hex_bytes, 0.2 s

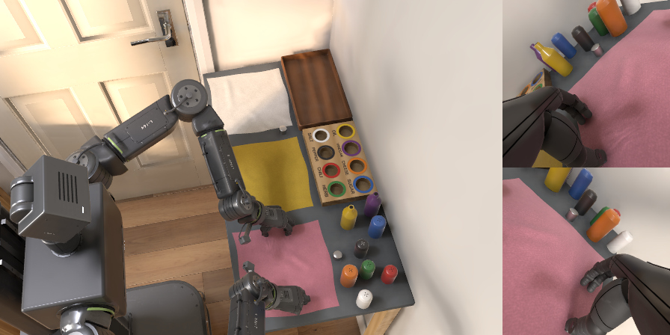R 19 1299 383, 1 100 0, 99 -1 14, 45, tips 12 9 105, 20 68 106, 5 66 105, -8 34 56, -18 33 50. L -10 1299 580, 0 100 0, -99 0 -15, 44, tips 12 -11 105, 20 -68 106, 5 -66 105, -8 -34 56, -18 -33 50. Base. Camera 1311, -5 85 52, 100 6 0

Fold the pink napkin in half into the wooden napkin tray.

80D7FE80C8118038007D580D7F78008027EF8018007E18018008008008008008008008007F2800800800A9F800800800800800800800826801800800800800800800800800800
